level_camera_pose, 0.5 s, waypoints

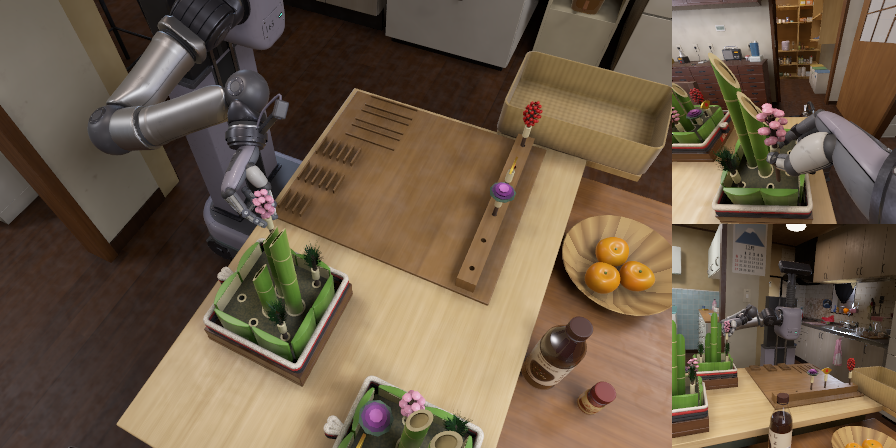R -137 644 449, 52 64 -56, -73 1 -68, 2, tips 13 28 104, 13 48 105, 6 38 53, -8 36 47. Base. Camera 851, -4 83 56, 100 4 0
R466661362552564444427501432002t500500500i500500500m500500500r500500500 B500500500

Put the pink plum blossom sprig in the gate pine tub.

R467670359552564443426500433000t501509497i501493497
